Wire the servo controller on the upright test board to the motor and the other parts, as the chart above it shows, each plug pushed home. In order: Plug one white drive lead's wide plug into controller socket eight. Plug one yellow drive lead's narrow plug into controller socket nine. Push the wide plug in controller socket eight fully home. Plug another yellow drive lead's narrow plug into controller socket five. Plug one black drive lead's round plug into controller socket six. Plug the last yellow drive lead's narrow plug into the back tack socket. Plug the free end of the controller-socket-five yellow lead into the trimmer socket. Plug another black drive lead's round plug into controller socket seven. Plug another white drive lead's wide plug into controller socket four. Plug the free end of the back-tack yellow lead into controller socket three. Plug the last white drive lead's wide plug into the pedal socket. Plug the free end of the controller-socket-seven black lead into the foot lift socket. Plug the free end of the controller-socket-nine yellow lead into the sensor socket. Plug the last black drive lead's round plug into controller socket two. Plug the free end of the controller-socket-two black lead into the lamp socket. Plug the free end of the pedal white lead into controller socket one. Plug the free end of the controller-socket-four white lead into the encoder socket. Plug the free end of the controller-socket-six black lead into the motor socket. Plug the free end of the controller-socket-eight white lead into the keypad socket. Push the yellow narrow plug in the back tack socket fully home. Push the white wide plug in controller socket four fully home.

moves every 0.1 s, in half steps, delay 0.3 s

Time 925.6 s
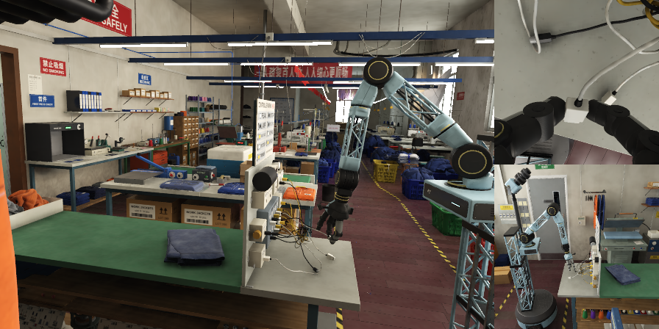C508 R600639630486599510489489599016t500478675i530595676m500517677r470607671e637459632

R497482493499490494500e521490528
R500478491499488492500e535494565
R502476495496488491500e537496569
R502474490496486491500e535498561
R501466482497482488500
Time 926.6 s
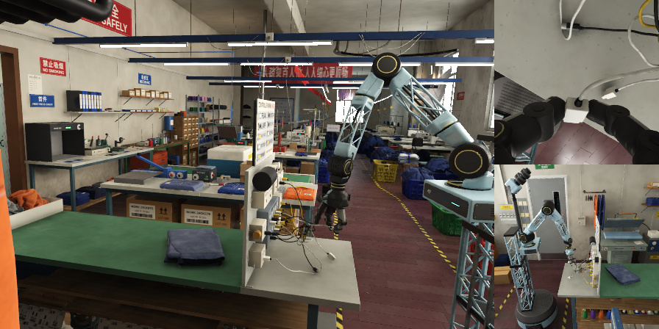C508 R600625624499600505464495593016t500478675i530595676m500517677r470607671e648454642

R500488496
hold
hold
hold
hold
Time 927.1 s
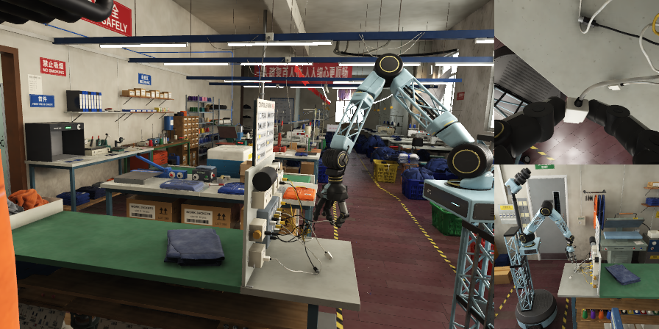C508 R600618621508600504453500588016t500478675i530595676m500517677r470607671e653454648

hold
hold
hold
hold
hold
hold
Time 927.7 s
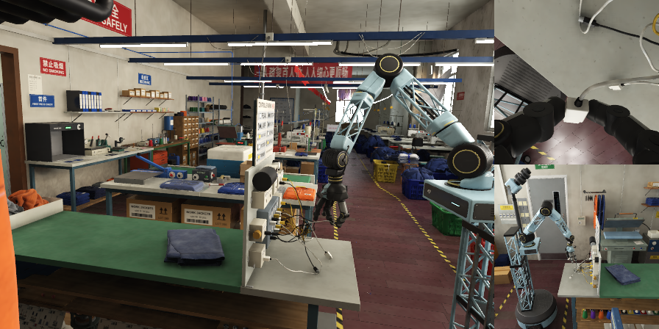C508 R600618621508600504453500588016t500478675i530595676m500517677r470607671e653454648

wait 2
R500494496504492505500
R498488495507484512500
R496480491511476521500
R495472489515470529500
R495472489514470527500
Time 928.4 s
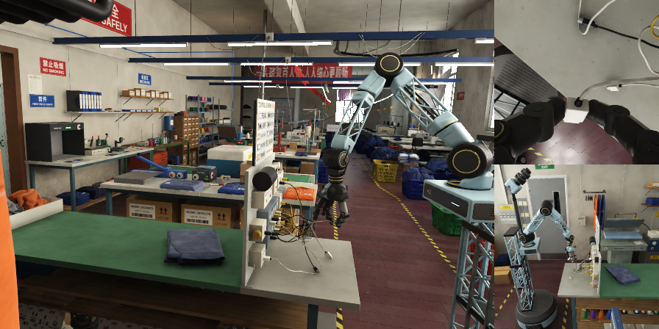C508 R600618621505600506449498586016t500478675i530595676m500517677r470607671e653453647

R498478490510474522500
R498484495507480516500
R497486497505482515500
R498486495505482515500
R499484494506482515500
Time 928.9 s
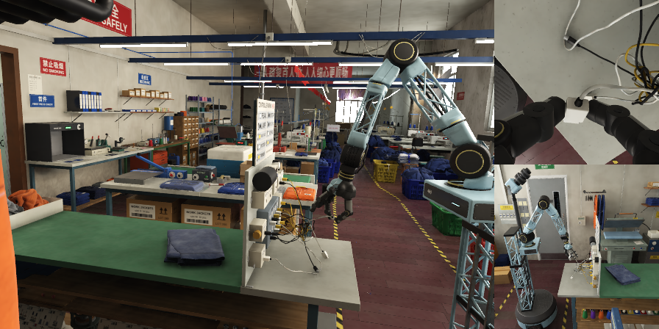C508 R598612618480597514432476569016t500478675i530595676m500517677r470607671e658440627

R496482495507476516500
R494480496507470516500
R492480497507468516500
R488476497510462513500e528498540
R481472497514454511500e528494525
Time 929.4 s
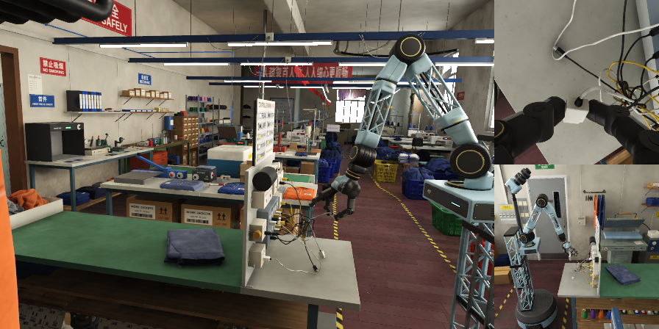C508 R597607617464592514424462552016t500478675i530595676m500517677r470607671e663437627

R480470498517450510500e527490512
R478470499517448510500
R477470501517450510500
R477470503516450511500
R475472502516452511500
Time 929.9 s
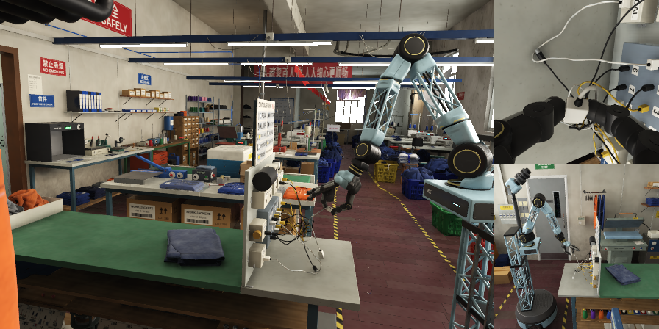C508 R592601616452587508414451516016t500478675i530595676m500517677r470608671e669436631

R471474504518454505500
R462476503520454500500
R457478501523456497500
R457480501526456495500
R457480501529456496500
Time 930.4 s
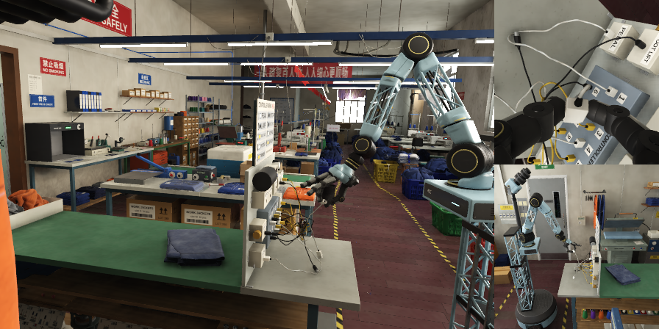C508 R584593617445583497422448465016t500478675i530595676m500517677r470607671e676434634

R457480501530458500500
R460482502529460502500
R469484503524466505500
R477490503517476504500
R488494503510486502500
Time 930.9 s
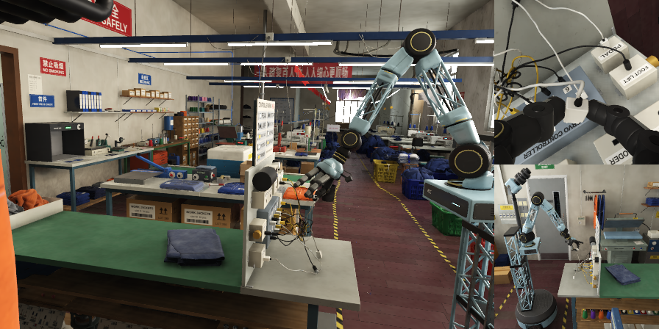C508 R572588618447585498444464425016t500478675i530595676m500517677r470607671e672432622

hold
hold
hold
hold
hold
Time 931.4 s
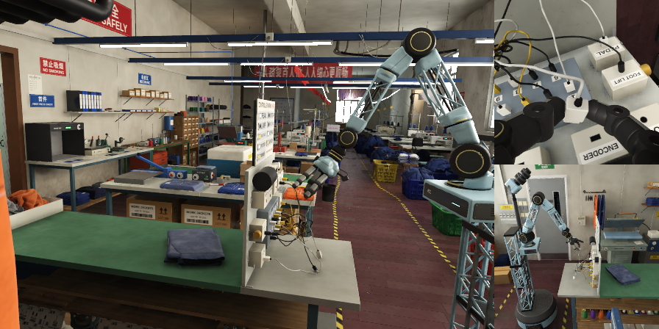C508 R569586618446584498455470416016t500478675i530595676m500517677r470607671e671432621

hold
hold
hold
hold
hold
hold
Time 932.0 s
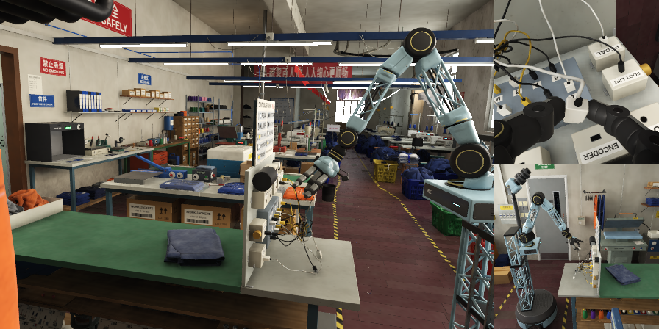C508 R569586618446584498455469416016t500478675i530595676m500517677r470607671e671432621

hold
hold
hold
hold
hold
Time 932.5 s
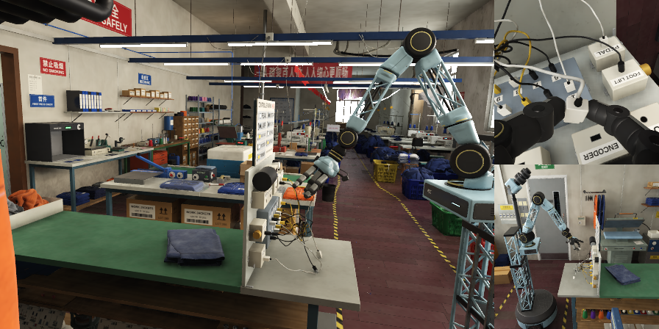C508 R569587618446584498455469416016t500478675i530595676m500517677r470607671e671432621

hold
hold
hold
hold
hold
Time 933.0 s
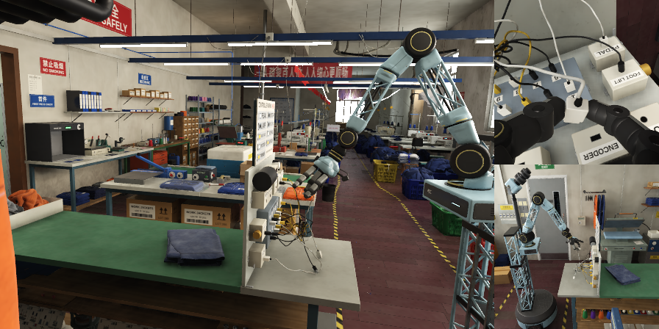C508 R569587618446584498455469416016t500478675i530595676m500517677r470607671e671432621

hold
hold
hold
hold
hold
hold
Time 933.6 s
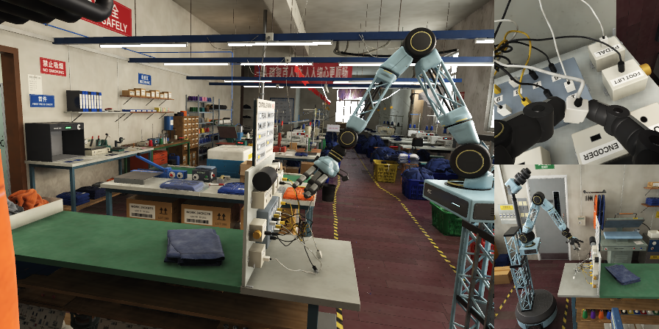C508 R569587618446584498455469416016t500478675i530595676m500517677r470607671e671432621

hold
R492500501502496499500
R481500502507488497500
R469502503513480494500
R456504504519472494500
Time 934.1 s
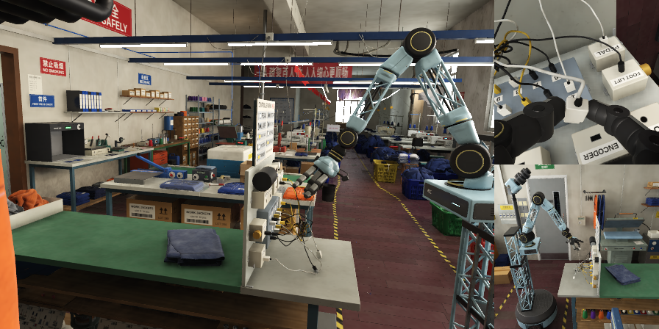C508 R569586618446584498456470416016t500478675i530595676m500517677r470607671e670432621

R448506505524466494500
R444506507526464495500
R442504508524466496500
R442502508521470497500
R443502510513480501500
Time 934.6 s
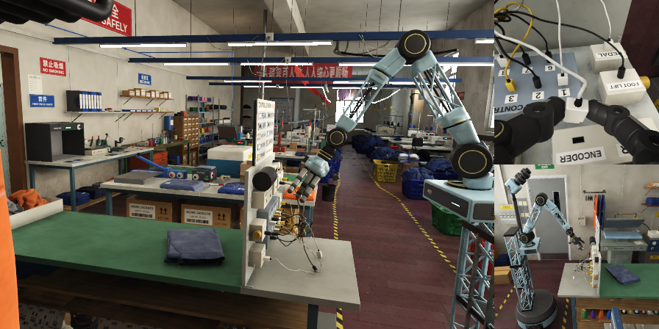C508 R558588619450587499476486404016t500478675i530595676m500517677r470607671e663434618

R448502510507490501500
R458504510505496502500
R468508507
R482508504
R490508502
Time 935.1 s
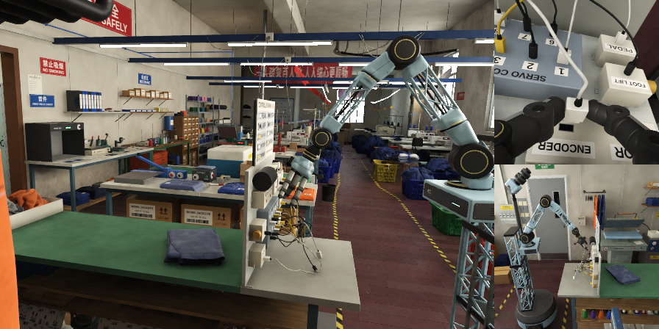C508 R543589622452588502496500400016t500478675i530595676m500517677r470607671e652441616

hold
hold
hold
hold
hold
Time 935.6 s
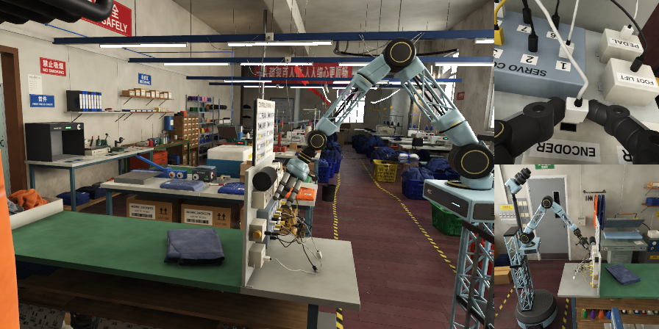C508 R540591622451587502496500400016t500478675i530595676m500517677r470607671e649443616

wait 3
R498500501
R495498502498498501500
R493498503
R491498504498498501500
R490498502
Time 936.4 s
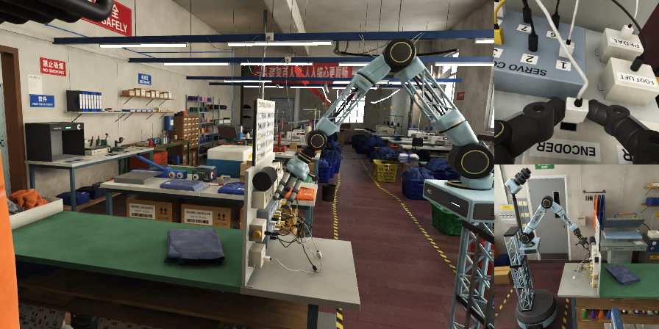C508 R539591622451587502496500400016t500478675i530595676m500517677r470607671e649443617

R490500502498498501500
R492500501
R493500503
R492500501
R492500501
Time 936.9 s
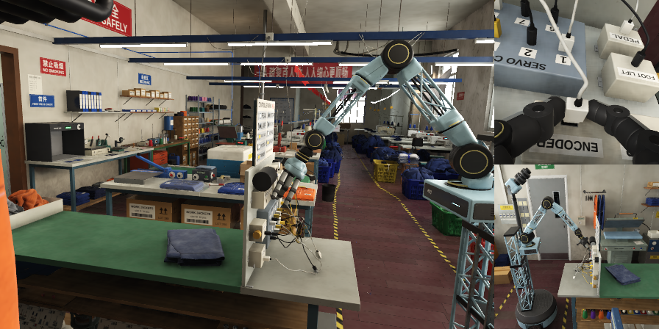C508 R537590623450587500498499400016t500478675i530595676m500517677r470607671e649444620

R494500501
R495498502
R494498501e495502493
R494500501
R492500501
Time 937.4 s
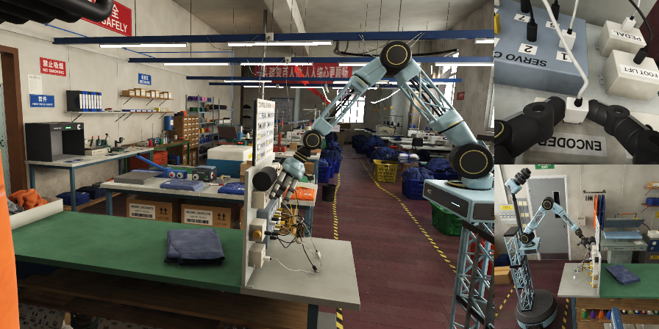C508 R535591624450587500498499400016t500478675i530595676m500517677r470607671e648445621

R492498501
R490498502
R490500502
R500500500500500500500
hold
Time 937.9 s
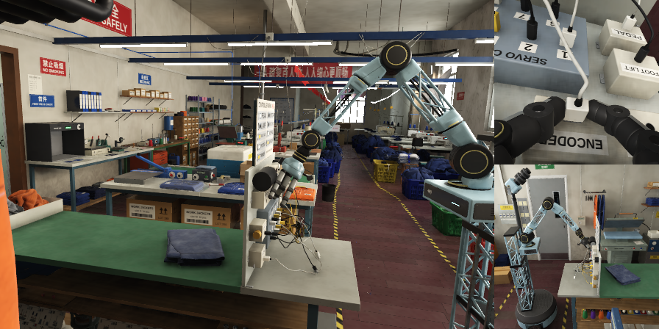C508 R534591624451587500498499400016t500478675i530595676m500517677r470607671e647445620

hold
hold
hold
hold
hold
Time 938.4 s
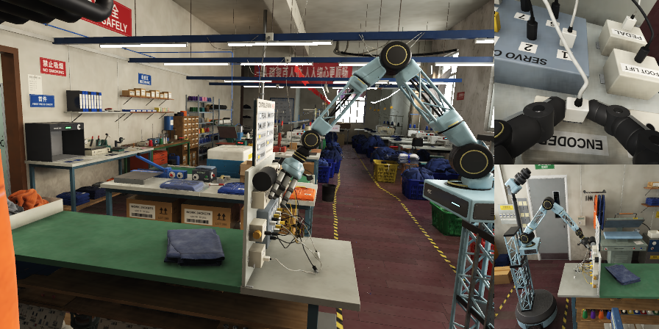C508 R534591624451587500498499400016t500478675i530595676m500517677r470607671e647445620

R496498502
R494498501
R492498501
R490500502
R488500503
